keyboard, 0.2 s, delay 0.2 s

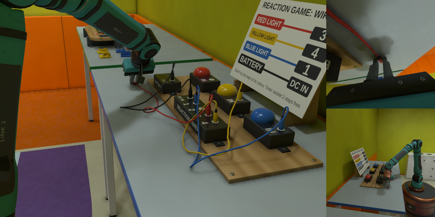R -110 401 1235, -23 77 59, -93 -1 -36, 13. Camera 418, 0 39 92, 100 -1 0

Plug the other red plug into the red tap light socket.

> a1 f2 s2 i4 e2 j1
